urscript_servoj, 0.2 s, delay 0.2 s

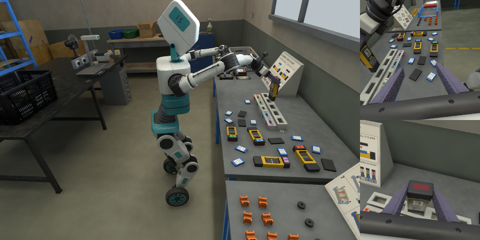R joints 119 16 -122 76 -108 51 78, 735 -111 1070, 79 -3 -62, -7 -100 -4, 59. L joints 87 53 -75 96 -44 63 -54, 481 74 1081, 0 -87 -50, -100 0 0, 83. Torso joints 327. Base. Camera -48 -1309 1595, 7 85 -53, 99 -12 -6
servoj([2.0695, 0.2790, -2.1278, 1.3193, -1.8870, 0.8859, 1.3587]) # right
rq_move(138) # right
servoj([1.5136, 0.9325, -1.3047, 1.6716, -0.7752, 1.0994, -0.9479]) # left
rq_move(90) # left
set_torso([0.327])
set_base([0.000, 0.000, 0.0000])

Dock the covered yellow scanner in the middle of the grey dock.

servoj([1.9681, 0.1351, -2.1500, 1.0955, -1.8612, 0.9842, 1.3915]) # right
rq_move(158) # right
servoj([1.5123, 0.9341, -1.3038, 1.6726, -0.7735, 1.0992, -0.9496]) # left
